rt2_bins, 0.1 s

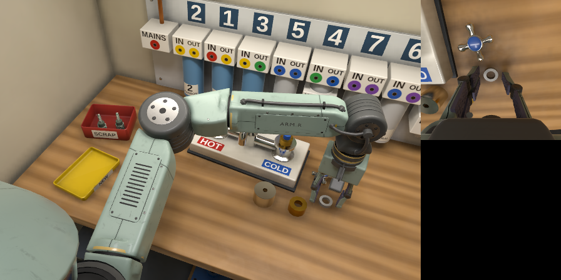R 678 -305 28, 0 0 -100, -13 -99 0, 46. Camera 154 -194 689, 65 23 -72, 34 -94 1

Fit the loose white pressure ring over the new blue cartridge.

0 128 128 127 128 128 128 158
